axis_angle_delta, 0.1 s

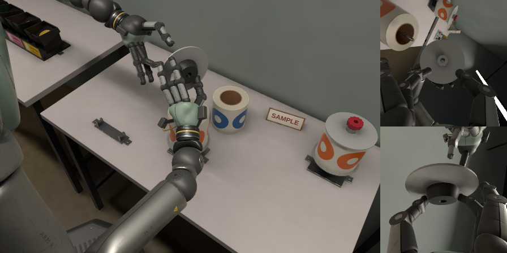R 504 8 1147, 40 82 41, -73 1 69, 56, tips 0 -39 145, 23 77 145, 0 35 146, -23 84 143. L 478 107 1167, 44 -87 -24, 50 1 87, 48, tips 0 34 145, 23 -102 129, 0 -32 146, -23 -101 131. Base. Camera 216 -582 1682, 30 59 -75, 90 -45 0

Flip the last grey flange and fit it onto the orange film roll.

right position: 0.0 0.0 0.0; rotation: 0.76 -0.65 -0.01 0.3; gripper: 4.2; thumb: 0.0 1.7 -0.3; index: 0.0 0.0 0.0; middle: 0.0 -2.4 -0.6; ring: 0.0 0.6 -0.4
left position: 1.1 -2.4 -1.0; rotation: -0.02 0.23 0.97 0.6; gripper: 4.8; thumb: 0.0 0.0 0.0; index: 0.0 0.0 0.0; middle: 0.0 0.0 0.0; ring: 0.0 -0.3 -0.3
base: 0.0 0.0 0.0
